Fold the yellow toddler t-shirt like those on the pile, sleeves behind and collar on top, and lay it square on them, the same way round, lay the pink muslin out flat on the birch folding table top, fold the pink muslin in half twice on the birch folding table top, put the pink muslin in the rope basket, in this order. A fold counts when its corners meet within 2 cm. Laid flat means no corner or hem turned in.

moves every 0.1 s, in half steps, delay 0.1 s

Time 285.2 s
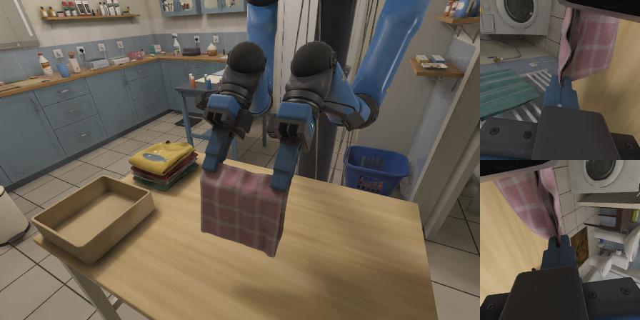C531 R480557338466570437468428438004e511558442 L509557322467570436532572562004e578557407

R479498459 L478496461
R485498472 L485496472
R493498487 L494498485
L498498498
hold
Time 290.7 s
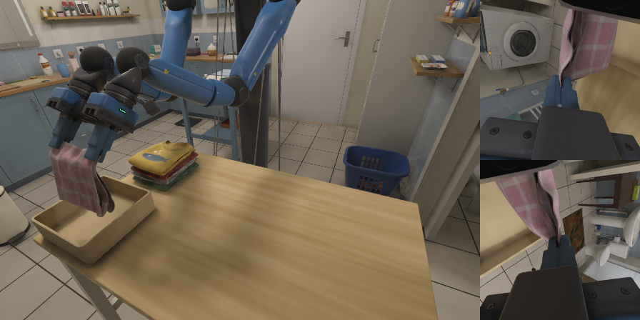C531 R386557370466569436469427439004e425552477 L416557355467569435531573561004e490548441

R474504501498500502500 L474502501
R474504501 L474504499500500502500
R472510499 L474510497498500502500
R474514497498500500500 L474514497498500502500
R479518493 L476516495498500502500
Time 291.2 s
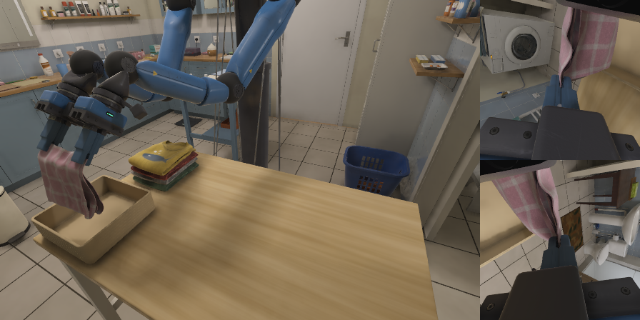C531 R379559370466568435468427440004e422552477 L408559355466568435532573560004e487545441

R481520492498500502500 L483520492
R487520490 L489522491
R493524491 L491524489
R495526489 L493526489
R493526489 L495526489
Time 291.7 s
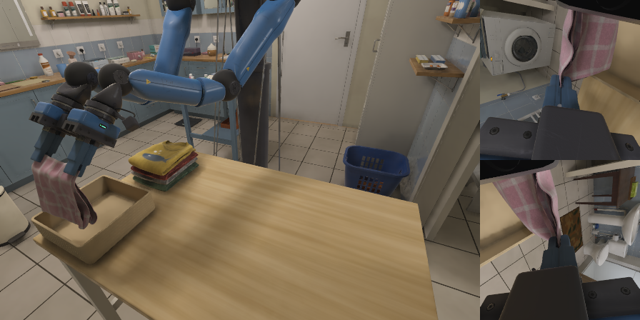C531 R374565368466567434469426441004e421552477 L403565352466567434531574560004e484543440

R491522487 L493524487
R492520485 L492520485
R492518483 L492516483
R490516481 L490516481
R488514479 L488516479
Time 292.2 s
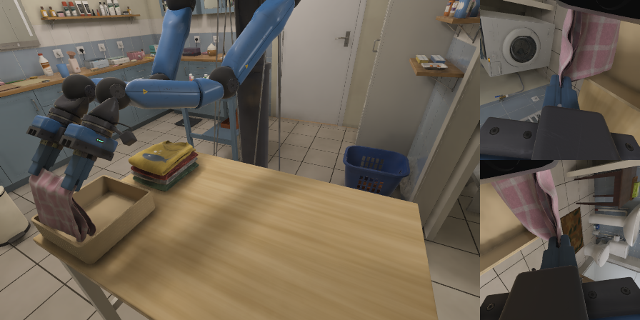C531 R372571364466567434469426441004e420550475 L401571348466567434531574559004e483540437

R488512479 L486512478
R490508481 L490508481
R492504485 L493504487
L497500494
hold
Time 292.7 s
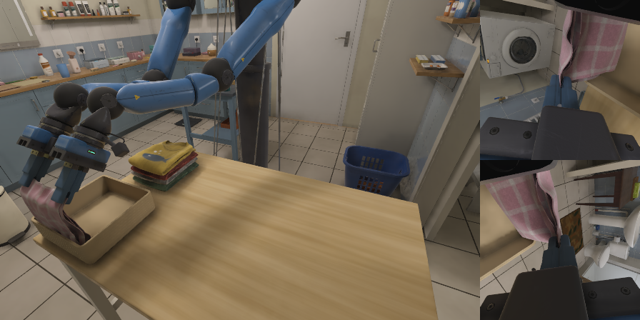C531 R369575358466567434469426441004e418545471 L398575343466567434531574559004e479533433

hold
hold
hold
R500508500 L500508500
R500516500502500500500 L500516500
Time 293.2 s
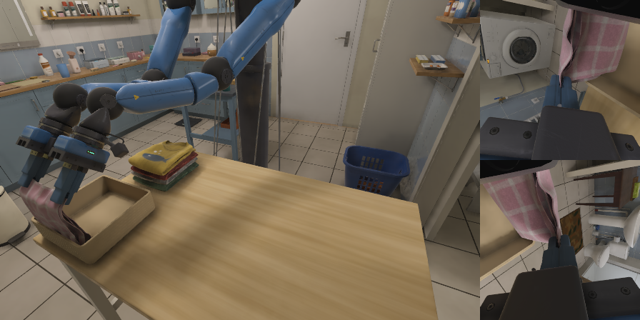C531 R369575358465567434469426441004e418545471 L398575342466567434531574560004e479532433

R500522500502500498500 L500520500502500500500
R502520502502500498500 L500520502502500498500
R503514508504500498500 L505514509504500496500
R508504515506500497500 L508506515508500497500
R513500524509500495500 L513502524508500497500
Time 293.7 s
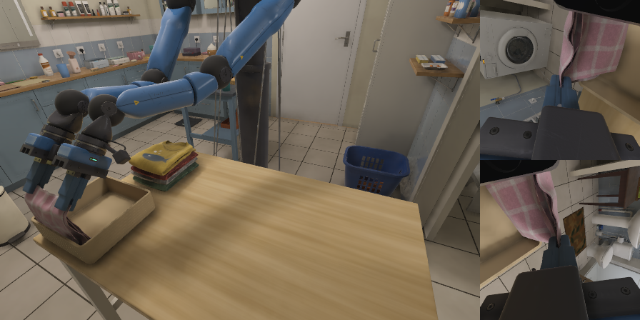C531 R369580358466569436468428439004e417545471 L398579343467569436532572561004e479532433

R517500530509500495500 L517498530509500495500
R516500532509500495500 L516500532509500495500
R517502530509500495500 L516502532509500495500
R515504528509500495500 L515506530509500495500
R515508528511500495500 L513506528509500495500
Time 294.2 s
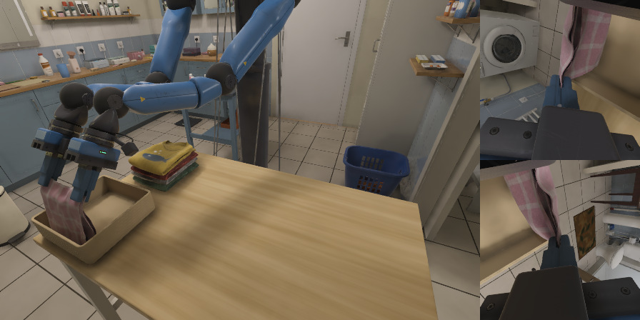C531 R373580366470575442465434433004e419549474 L403580351470576442535565567004e482538436

R515510526511500495500 L513510526511500493500
R513510526511500495500 L515512526511500493500
R513512526511500493500 L515512526511500495500
R513514526511500493500 L513514526511500495500
R513514524511500495500 L513512524511500495500
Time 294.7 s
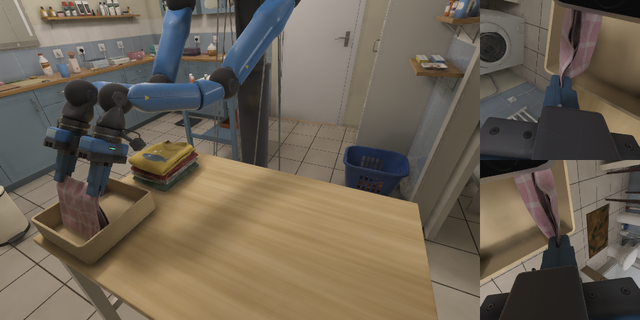C531 R377583373474582449462443427004e420551476 L406583358474582449538557573004e484541438

R513516524511500495500 L514514522511500493500
R512518521511500495500 L512518521511500493500
R512518521511500493500 L511520523511500495500
R512520521511500493500 L512522521511500495500
R510522519511500495500 L512520520511500493500
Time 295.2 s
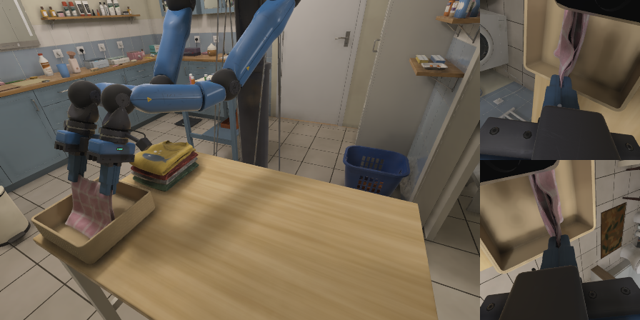C531 R380588380478588458459453422004e421552478 L410588364478588458541548578004e485543439

R510522517511500495500 L510520517511500493500
R510522517513500493500 L508522517513500493500
R508526517513500493500 L508526515513500493500
R506526515511500493500 L509526513511500495500
R507526513511500493500 L509526513511500495500
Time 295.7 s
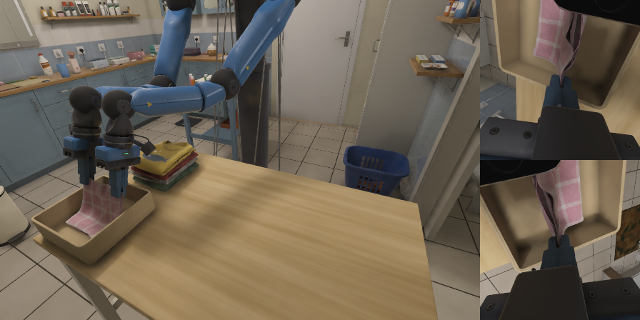C531 R383594385483593468457463418004e421552478 L412594369483593468543536583004e484542439

R507524511511500495500 L507526513511500493500
R507526511511500495500 L505526511511500493500
R505526511511500493500 L505526511511500495500
R505528509511500493500 L505526509511500495500
R505528507511500495500 L503526506511500495500
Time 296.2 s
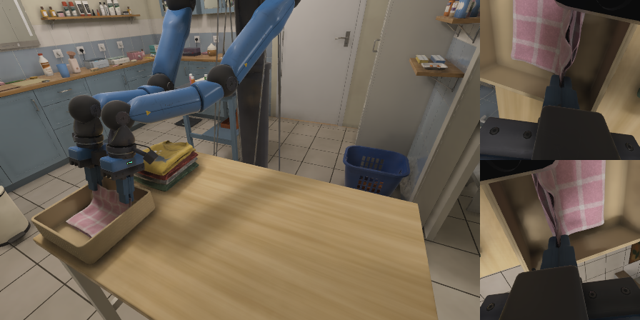C531 R384602388488597477455475414004e420550476 L414602372488597477545525586004e482538437

R503526506511500495500 L503526506511500495500
R503526506511500495500 L503526506511500495500
R502522504509500495500 L502522504509500495500
R502514502 L502514502
R500506502502500498500 L502506502502500498500
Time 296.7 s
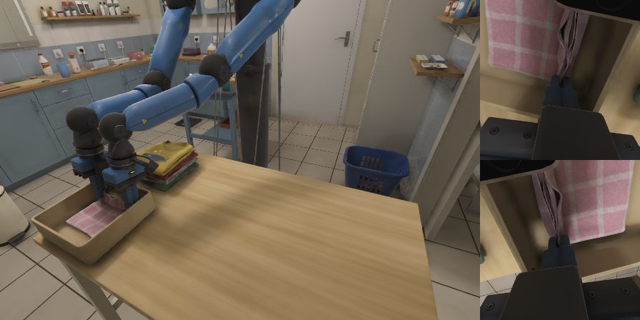C531 R385609389493599487454485412004e418546472 L415609374493599487546515588004e477528431

hold
hold
hold
hold
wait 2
R498500502
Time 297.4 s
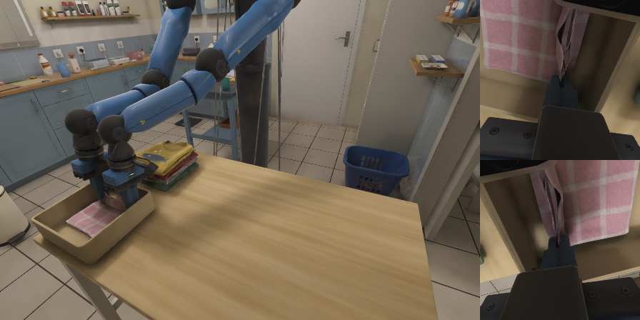C531 R385610389494599488454486412004e418545471 L415610374494599488546514588004e476526430

hold
R500500500
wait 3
R500498500500500500516 L500498500500500500516
hold
R498498498 L498498498
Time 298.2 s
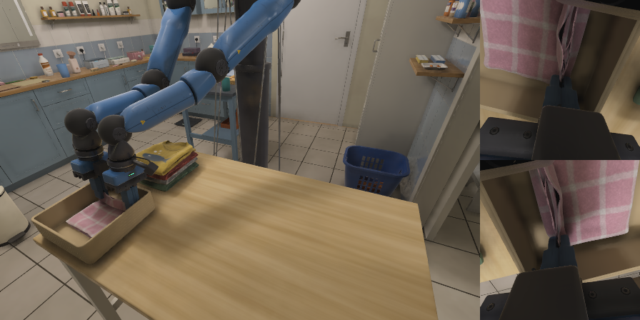C531 R385610389494599488454486412004e417545471 L415610374494599488546514588004e476526430

R498498498 L498496498
hold
hold
hold
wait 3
R500492502 L500494500
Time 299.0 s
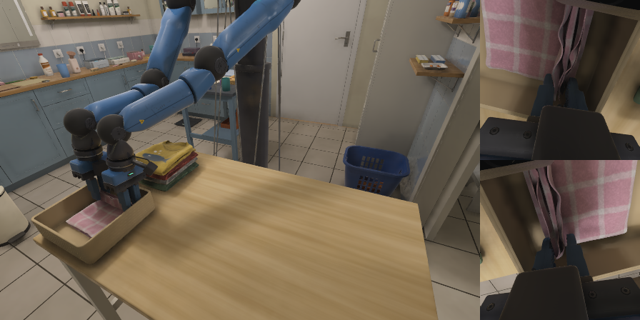C531 R385610389494599488454486412020e417545471 L415610374494599488546514588020e476525430

R502484502 L502486502
R502478502 L504478502
R502474502 L504474504
R502470502 L502470502
R500470500498500502500 L500470500
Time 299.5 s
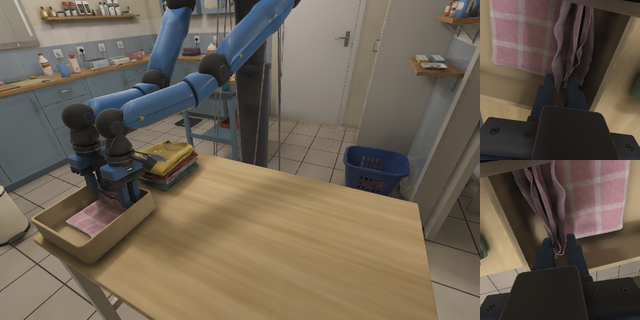C531 R385605389494599488454486412020e418546471 L415605374494599488546514588020e478530432

R498470498 L498472498498500502500
R498470498 L498472498
R498470498498500500500 L498470498
R498470496498500502500 L498470498498500502500
R498472496498500502500 L498472496496500502500
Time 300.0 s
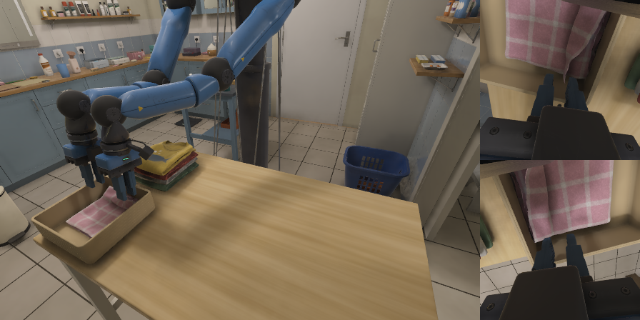C531 R385597389493599486454484412020e418546472 L414597373493599487546515588020e480533433

R497472494496500502500 L497472494496500502500
R497476494496500502500 L497476494
R497484494498500502500 L497484494498500502500
R498492496
L500498500
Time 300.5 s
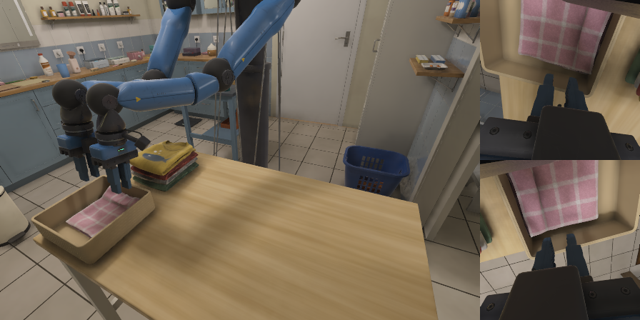C531 R384591387491598483455481413020e418545471 L414590372491598484546519587020e480534433

hold
hold
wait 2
R502500498500494502540 L506496499498500500540
R507498495500486504540 L513492495498500500540
R509498491501476506540 L519490492498500502540
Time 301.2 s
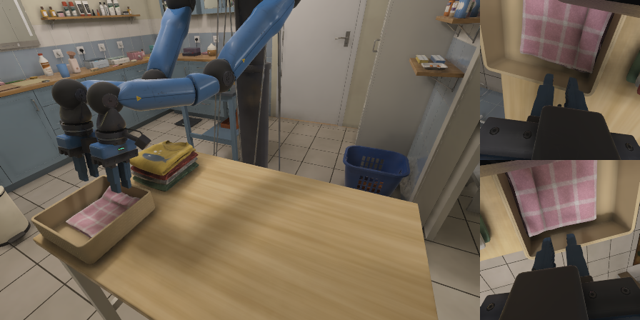C531 R384591387491598483458481412020e418545471 L414590372491598483546520587020e480534434

R511498489501470508540 L525486491496500502540
R513498489501466508540 L529486493496500502540
R513500489501466508540 L527486493496500502540
R512500487499468508527 L527488495498500502531
R511500489499468508500 L529486495496500502500
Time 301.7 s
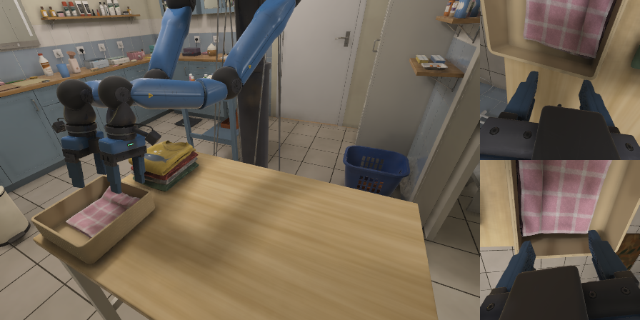C531 R387590384489597481487479403084e419545470 L421586369489597479545523586064e485540435

R511500489501466508500 L531488496496500502500
R512500487501466508500 L529488495496500502500
R514502487501468508500 L530488498496500504500
R514504487503468508500 L532488500496500504500
R514506486503468508500 L532488500496500502500
